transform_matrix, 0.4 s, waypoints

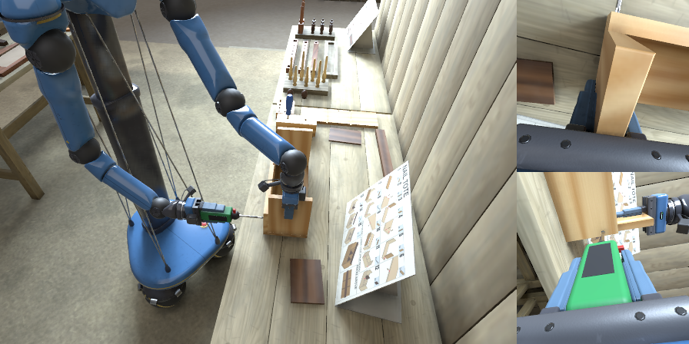R 465 -43 83, 85 53 1, -2 1 100, 46. L 660 80 127, 0 0 -100, -54 84 0, 20. Base. Camera 1033 -523 993, -46 55 -69, 77 64 -1
right matrix: -0.530 -0.020 0.848 0.465 0.848 0.010 0.530 -0.043 -0.020 1.000 0.012 0.083; gripper: 0.046
left matrix: -0.841 -0.541 -0.002 0.660 -0.541 0.841 -0.002 0.080 0.002 0.000 -1.000 0.127; gripper: 0.020
base: 0.000 0.000 0.000

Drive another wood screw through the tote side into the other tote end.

right matrix: -0.538 -0.002 0.843 0.446 0.843 -0.003 0.538 -0.054 0.002 1.000 0.003 0.086; gripper: 0.036
left matrix: -0.846 -0.533 -0.002 0.657 -0.533 0.846 -0.001 0.078 0.002 0.000 -1.000 0.125; gripper: 0.000
base: 0.000 0.000 0.001
